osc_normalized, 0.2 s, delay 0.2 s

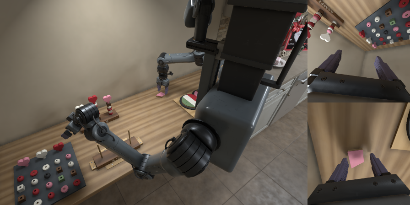R 584 -430 53, 0 1 -100, -100 6 0, 62. L 579 333 298, 70 11 -71, -27 95 -12, 94. Base. Camera -63 548 903, 46 -61 -64, -80 -59 -1

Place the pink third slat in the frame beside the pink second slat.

[0.002, -0.001, -0.006, 0.000, 0.000, 0.000, -0.32, 0.000, 0.000, 0.000, 0.000, 0.000, 0.000, -1.00, 0.000, 0.000, 0.000]
